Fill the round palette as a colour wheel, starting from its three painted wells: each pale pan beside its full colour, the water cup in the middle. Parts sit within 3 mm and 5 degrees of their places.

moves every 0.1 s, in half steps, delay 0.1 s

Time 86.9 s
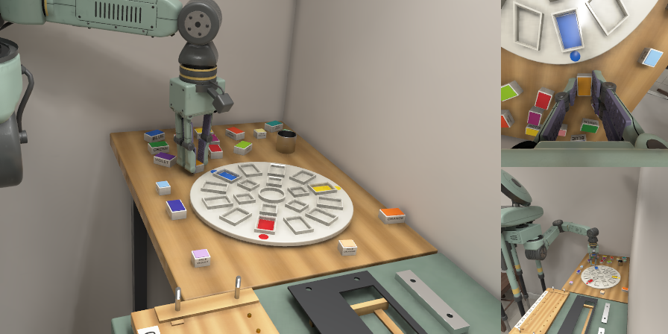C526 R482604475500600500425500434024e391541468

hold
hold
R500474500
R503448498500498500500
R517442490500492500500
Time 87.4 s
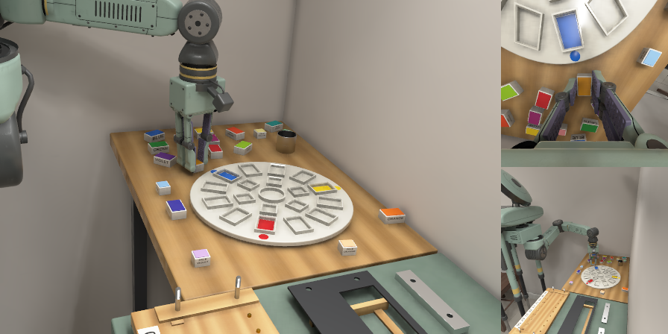C526 R482602475500600500425500434023e391540468

R539456481498486501500
R561474472498480501500
R579488462500474500500e575496521
R586496459502470499500e585510524
R589498459500470497500e587504517
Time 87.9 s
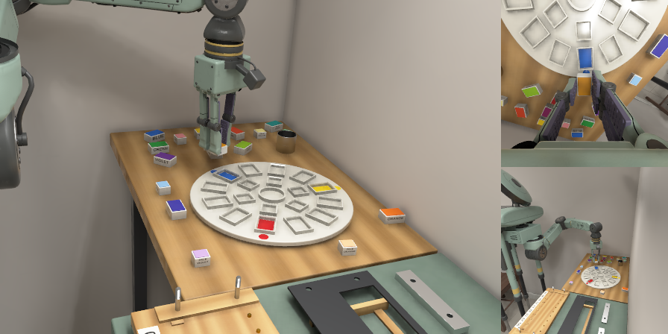C526 R494592469500600500436500423023e404534470

R588500460499470498500
R588500457499470498500
R586500459500470497500e591516505
R588500460502470499500e591522502
R591504458500470500500
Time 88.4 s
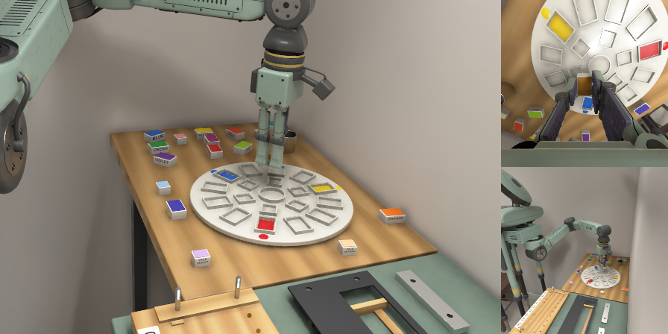C526 R518592457500600500461500408023e429534473

R586508459502470499500
R577514463500474497500
R561520472500480497500
R535520484500488497500
R514514495
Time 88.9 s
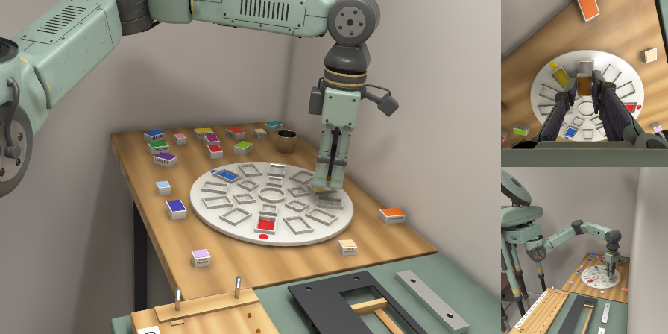C526 R540595447500600500485500401023e452536469

hold
R498502501500500500500
hold
R500500500
R500500500
R500510500
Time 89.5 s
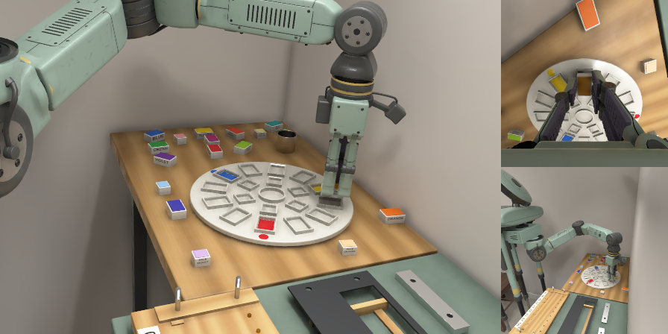C526 R542597446501600500487500401023e454536469

R497518500
R497520500499498498500
R498516501
R500512500498500501500
R500508500
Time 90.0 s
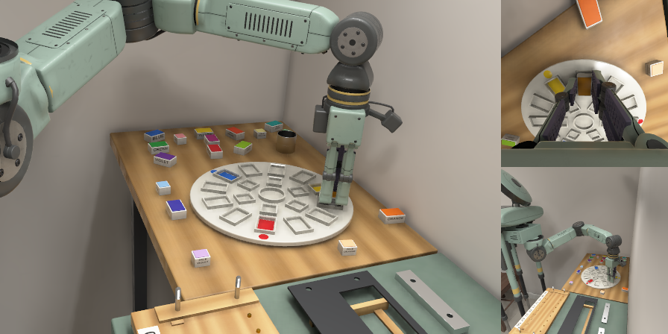C526 R541601447502600500488500401023e453538470

hold
R500502500
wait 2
R500502500500500500510
R500500500500500500505
hold
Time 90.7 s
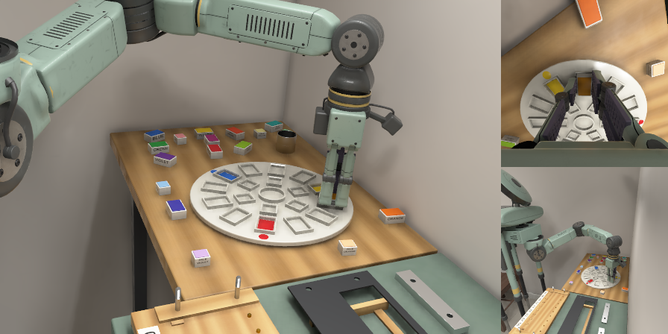C526 R541602446501600500488500401025e454539470

hold
hold
hold
R498480501
R495462506500504500500
R477460527500512500500
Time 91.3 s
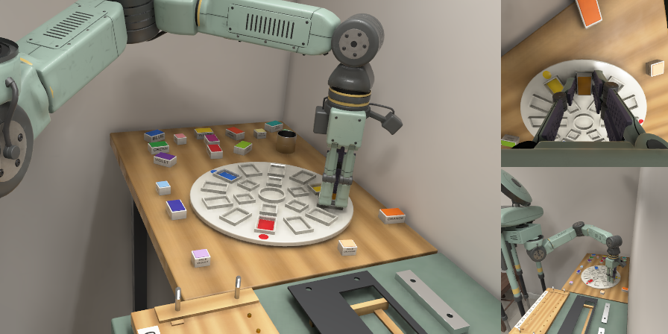C526 R541600446501600499488500401029e453538469

R458470551500522500520
R442482570500530500500
R432490580500536500500
R427498583500538500500
R427500583501538502500
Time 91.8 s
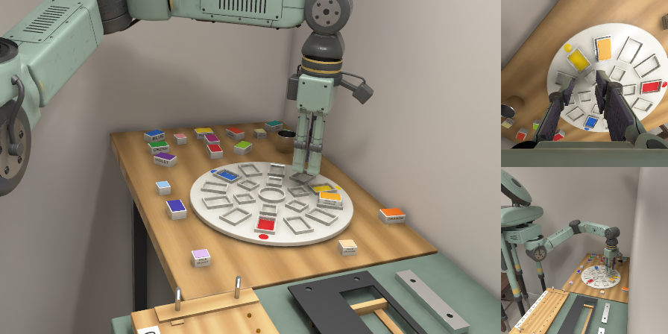C526 R530593461501600499466500406040e439537473

R429500585501538502500
R430500584501538502500
R430500584501538502500
R430500584501538502500
R427502583500538500500
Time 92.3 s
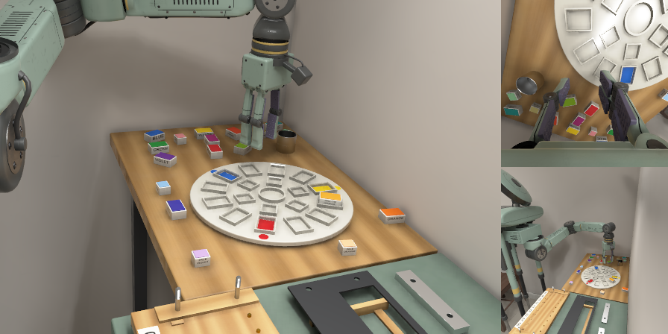C526 R510593484501600500435500424049e420542475

R429502582500538500500
R432504583501538502500
R432510583501538502500
R439522572501532502500
R450528557501526502500
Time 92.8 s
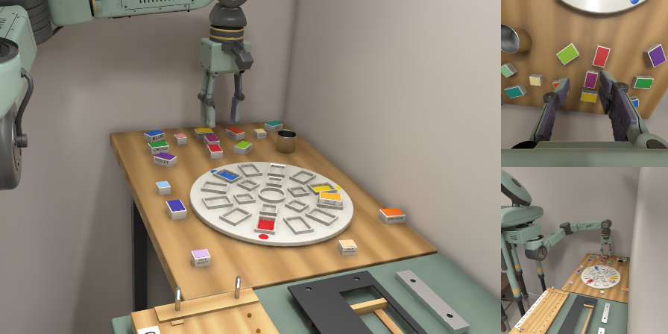C526 R490594507500600499412500452049e407546475

R471526534503516500500
R490520513502506499500
R498510501
hold
hold
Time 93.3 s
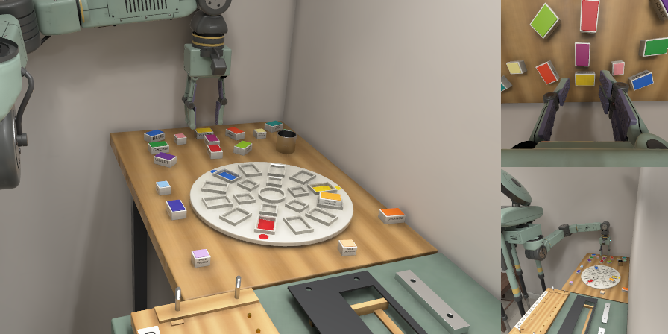C526 R483599515501600500407501464049e403550474

R500510500
R500522500
R498522501
R500516500500500500484
R500508500
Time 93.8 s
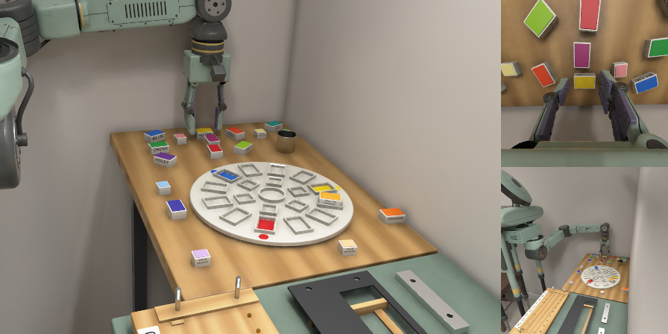C526 R483603515500600500407500464049e402552475

R500504500
R500502500
R500502500500500500494
hold
hold
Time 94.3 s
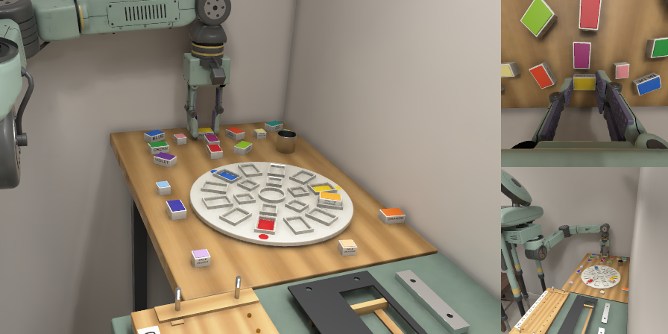C526 R483604515500600500407500464036e402552475

R500474500
R503446498
R515442484
R529456469
R550472450
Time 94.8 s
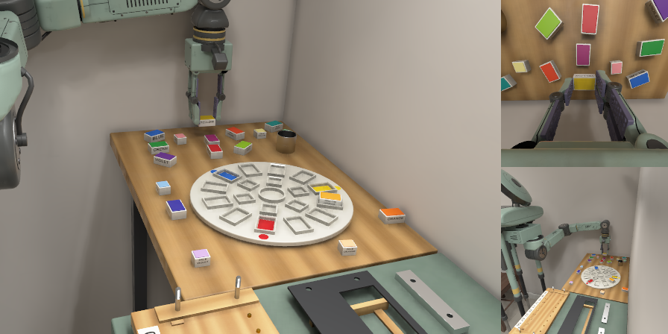C526 R484595514501600500407501464035e404548474

R564486438
R571494431
R571498431499498498500
R571500431
R571502428
